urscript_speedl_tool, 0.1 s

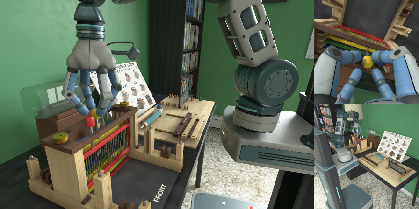R -151 158 423, -3 100 -1, -75 -3 -66, 36, tips 0 -27 157, 27 0 157, 0 28 157, -27 0 157. Base. Camera 388, 1 33 94, 100 -2 0

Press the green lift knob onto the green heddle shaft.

speedl(in_tool([-0.040, -0.110, -0.093, 0.00, 0.00, 0.00]), a=5)
rq_move(197)
set_thumb([0.000, 0.000, 0.000])
set_index([0.000, 0.000, 0.000])
set_middle([0.000, 0.000, 0.000])
set_ring([0.000, 0.000, 0.000])
set_base([0.000, 0.000, 0.00])
